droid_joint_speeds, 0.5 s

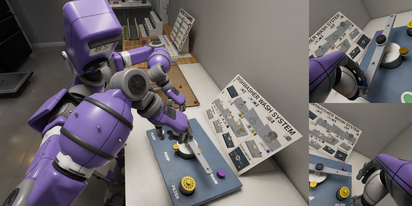R joints 152 70 -83 125 91 -94 56, 421 -239 332, 0 0 -100, 100 0 0, 39, tips 15 20 125, 24 74 126, 6 74 126, -10 40 66. L joints 120 41 -85 132 60 -84 75, 444 44 159, 0 0 -100, -96 29 0, 9, tips 16 -35 124, 24 -59 125, 6 -58 125, -10 -43 56. Torso joints 409. Base. Camera 402 -534 730, -8 74 -66, 99 10 -1

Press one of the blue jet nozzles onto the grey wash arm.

[0.00, 0.00, 0.00, 0.00, 0.00, 0.00, 0.00, 0.58, 0.000, 0.000, 0.000, 0.000, 0.000, 0.000, 0.000, 0.000, 0.000, 0.000, 0.000, 0.000, 0.00, 0.01, 0.00, 0.01, -0.01, 0.00, 0.00, 0.85, 0.000, 0.031, 0.008, 0.002, -0.016, 0.005, 0.000, -0.016, 0.004, 0.000, 0.000, 0.000, 0.000, 0.000, 0.000, 0.000]
